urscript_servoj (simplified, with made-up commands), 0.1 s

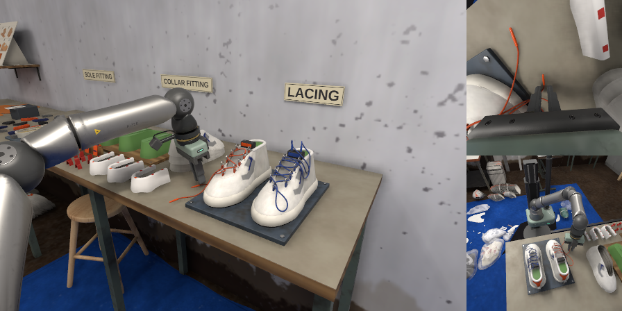R joints -59 53 -90 76 54 86 2, 617 137 27, 20 -8 -98, 37 93 0, 12. Torso joints 245. Base. Camera 69 -349 374, 77 52 -36, 56 -83 0
servoj([-1.0296, 0.9320, -1.5653, 1.3228, 0.9375, 1.5008, 0.0405])
rq_move(228)
set_torso([0.245])
set_base([0.000, 0.000, 0.0000])

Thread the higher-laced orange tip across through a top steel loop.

servoj([-1.0356, 0.9410, -1.5583, 1.3455, 0.9428, 1.4799, 0.0460])
set_base([0.000, 0.000, 0.0001])
